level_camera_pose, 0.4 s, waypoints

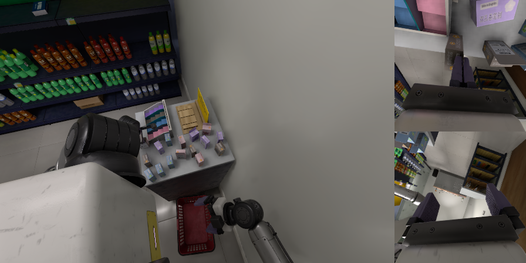R 29 653 16, -74 68 -1, 41 44 -80, 94. L -318 786 385, 0 100 0, 26 0 -97, 1. Base. Head 74 60. Camera 894, 0 87 50, 100 0 0
R507663254426568499541544420094 L420696346500600500526500403001 B500500500 E500500

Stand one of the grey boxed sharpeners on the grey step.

L421679352500600500544500410001
